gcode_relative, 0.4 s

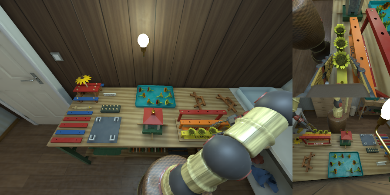R 212 -456 145, 22 52 -83, 93 -36 2, 57. Base. Camera 47 156 927, 63 -23 -74, -35 -94 0

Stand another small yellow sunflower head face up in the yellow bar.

G91 G1 X-0.5 Y-0.2 Z-9.5 A0.0 B0.0 C0.0 S52.1
